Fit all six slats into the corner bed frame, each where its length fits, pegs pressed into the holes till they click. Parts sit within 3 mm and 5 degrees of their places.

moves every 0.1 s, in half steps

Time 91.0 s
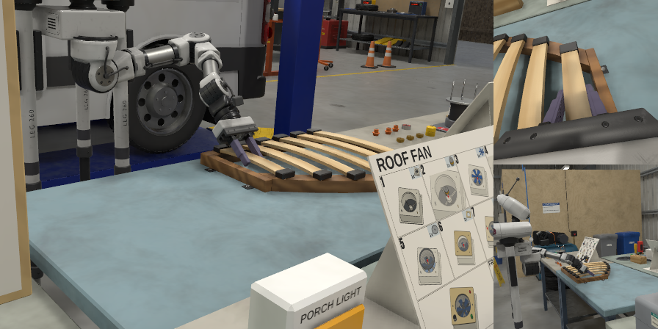C518 R514611595551563441425499434037e465553715

hold
hold
hold
hold
hold
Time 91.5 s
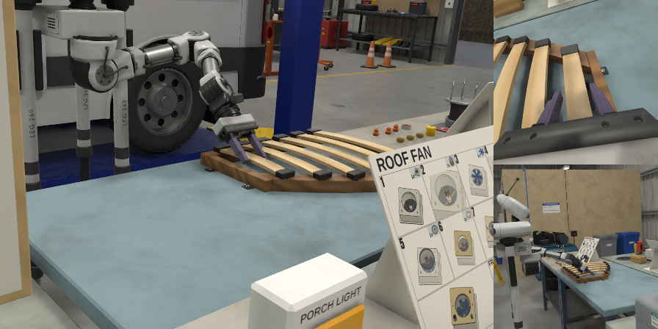C518 R514609595551563441425499434051e465552715

hold
hold
R500476500
R498450500
R488424511
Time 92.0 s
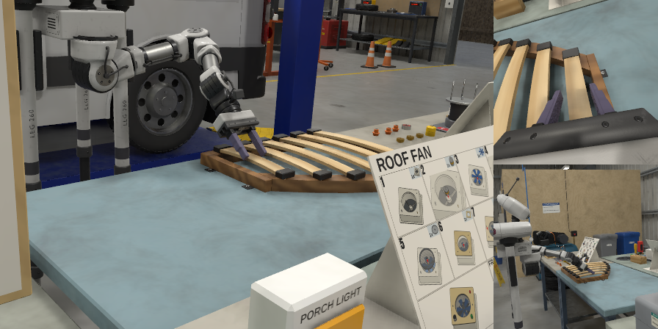C518 R514605595551563441425499434051e464548715

R480412526e460454529
R470414538e448464542
R465428542e449484545
R467446535e461504541
R476462527e470508530
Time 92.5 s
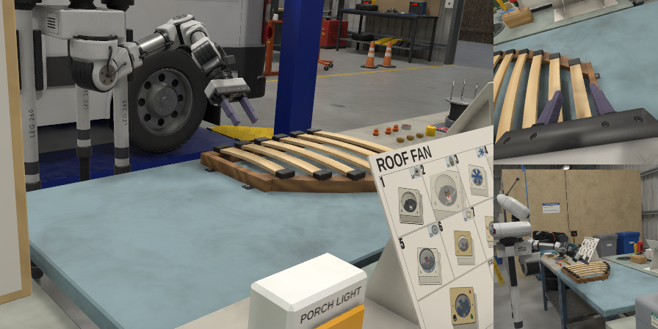C518 R507585603551563441425499434051e452541724

R487480515
hold
hold
hold
hold
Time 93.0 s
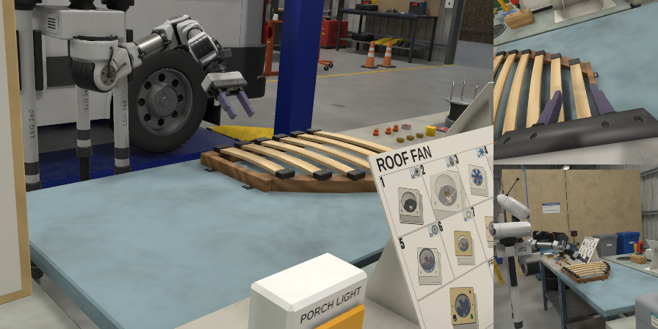C518 R505582605551563441425499434051e450541726

hold
hold
hold
hold
hold
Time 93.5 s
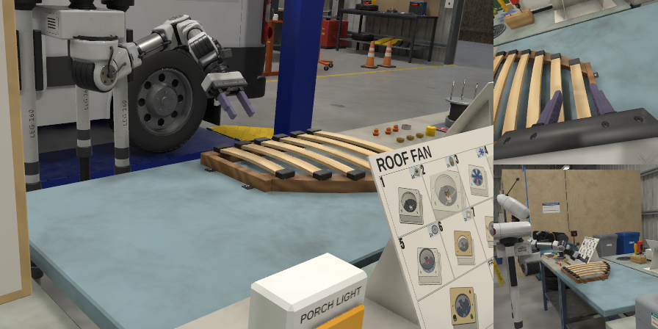C518 R505582605551563441425499434051e450541726

done
